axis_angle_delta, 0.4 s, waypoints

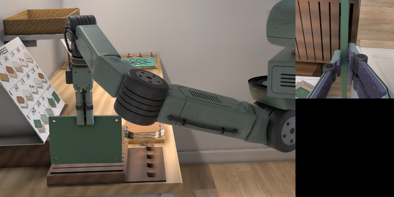R 733 53 183, 4 -1 -100, -49 87 -3, 10. Base. Camera -13 1129 587, 44 -86 -27, -89 -45 -3

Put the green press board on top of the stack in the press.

position: 0.2 -10.3 0.9; rotation: -0.18 -0.76 0.63 28.8; gripper: 0.0
base: 0.0 0.0 0.0
